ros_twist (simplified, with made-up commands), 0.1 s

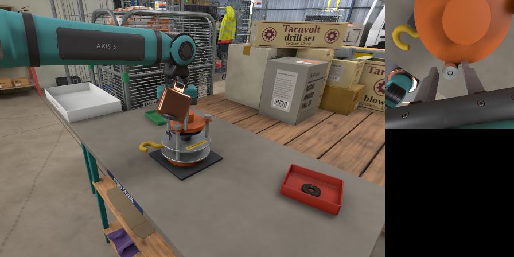R 646 -31 163, 0 0 -100, 82 -57 0, 40. Base. Camera 260 -521 454, 61 66 -43, 74 -67 2

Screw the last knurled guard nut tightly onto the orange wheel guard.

twist: {linear: {x: 0.000, y: 0.000, z: 0.074}, angular: {x: 0.00, y: 0.00, z: 0.00}}
gripper: {position: 0.040}
cmd_vel: {linear: {x: 0.000, y: 0.000}, angular: {z: 0.00}}
